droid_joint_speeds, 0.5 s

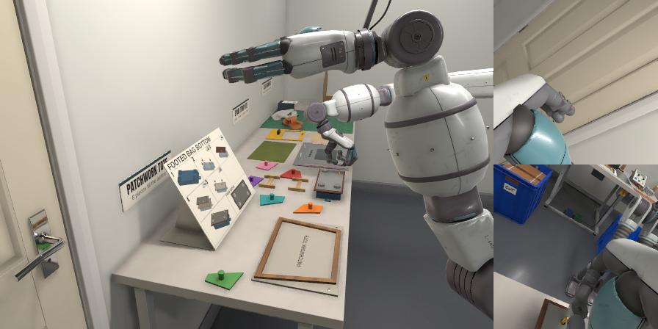R joints 97 49 -88 70 102 -110 -149, 684 -434 80, 0 -1 -100, -99 14 0, 9, tips 25 37 133, 27 77 135, 9 55 81. L joints 69 24 2 114 11 -81 107, 839 366 588, 89 -45 -9, -43 -88 19, 119, tips 21 14 152, 30 -130 154, 6 -130 154. Torso joints 484. Base. Camera 672 1017 636, 26 -89 -36, -96 -28 -1

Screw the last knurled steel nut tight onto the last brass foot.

[-0.05, -0.03, 0.00, -0.05, -0.03, 0.04, -0.03, 1.00, 0.000, 0.000, 0.000, 0.000, 0.000, 0.000, 0.000, 0.000, 0.000, 0.00, 0.00, 0.00, 0.00, 0.00, 0.00, 0.00, 0.00, 0.000, 0.000, 0.000, 0.000, 0.000, 0.000, 0.000, 0.000, 0.000, 0.000, 0.000, 0.000, 0.000]
